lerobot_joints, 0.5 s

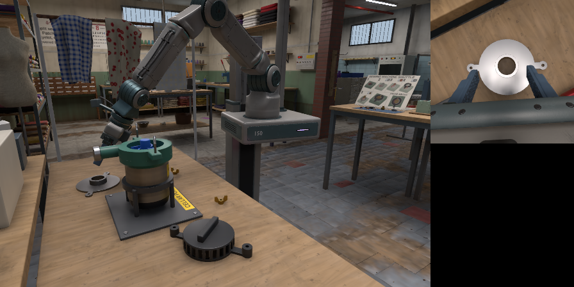R joints 58 50 -15 93 -25 13 57, 240 -632 96, -9 -50 -86, -99 16 1, 74. Torso joints 531. Base. Camera 1102 -508 355, -93 26 -27, 28 96 -1
{"j1.pos": 58.4, "j2.pos": 50.2, "j3.pos": -15.1, "j4.pos": 93.1, "j5.pos": -25.5, "j6.pos": 13.0, "j7.pos": 57.0, "grip.pos": 67, "t1.pos": 531.4, "forward.pos": 0.0, "left.pos": 0.0, "turn_left.pos": 0.0}

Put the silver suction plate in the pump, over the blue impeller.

{"j1.pos": 58.1, "j2.pos": 53.0, "j3.pos": -16.8, "j4.pos": 91.7, "j5.pos": -24.5, "j6.pos": 11.8, "j7.pos": 58.6, "grip.pos": 67, "t1.pos": 531.4, "forward.pos": 0.0, "left.pos": 0.0, "turn_left.pos": 0.0}
